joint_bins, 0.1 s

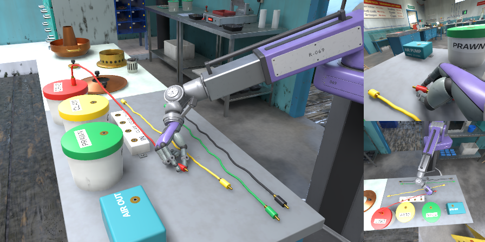R joints 36 68 157 59 -72 -46, 633 -186 11, -5 71 -71, 100 7 0, 0, tips 18 37 121, 17 61 122, 6 34 81, -8 30 73, -17 31 65. Torso joints 697. Base. Camera 1045 359 521, -54 -70 -47, -80 61 0

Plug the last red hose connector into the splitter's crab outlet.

128 128 128 128 128 128 0 129 129 128 128 127 127 129 127 127 128 128 127 128 129 127 128 128 128 128
